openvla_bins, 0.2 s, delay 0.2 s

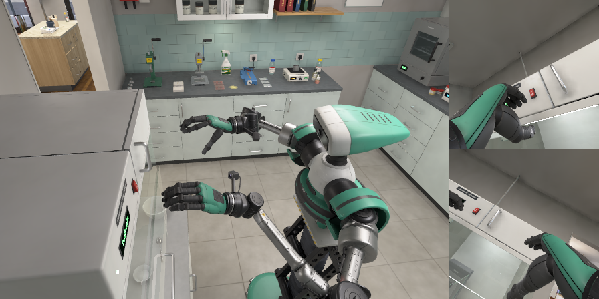R -100 -29 959, -78 63 2, -51 -60 -61, 96, tips 15 -12 123, 21 106 124, 4 106 125, -12 107 121, -28 104 102. L -136 133 725, -97 26 3, 18 60 78, 50, tips 15 -14 125, 21 -79 125, 4 -79 125, -13 -80 122, -27 -82 109. Camera 2081, 2 -81 -59

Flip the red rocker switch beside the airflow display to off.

128 128 128 128 128 128 255 128 128 128 128 128 128 128 128 128 128 128 128 128 128 128 125 119 119 128 127 130 132 128 128 128 128 128 128 128 128 128 128 128 128 128 128 128
